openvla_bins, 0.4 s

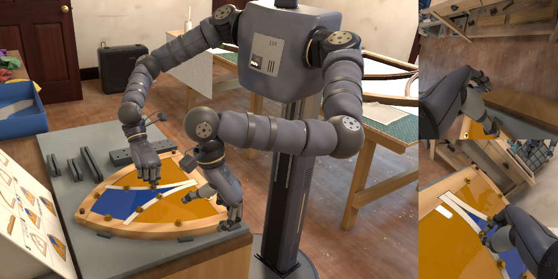R -174 132 1205, -2 89 45, 55 38 -74, 2, tips 15 34 124, 16 57 125, 7 45 66, -10 42 58, -21 41 53. L 4 175 860, -36 77 53, -88 -46 8, 81, tips 4 23 117, 21 -73 126, 2 -74 126, -10 -40 67, -22 -39 60. Base. Camera 761, 3 -88 -47

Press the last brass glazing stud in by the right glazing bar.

128 125 126 128 128 128 0 128 127 129 128 130 129 128 128 131 128 127 132 128 127 131 128 128 128 128 128 128 213 128 129 128 128 128 128 128 128 128 128 128 128 128 128 128 128 128 128
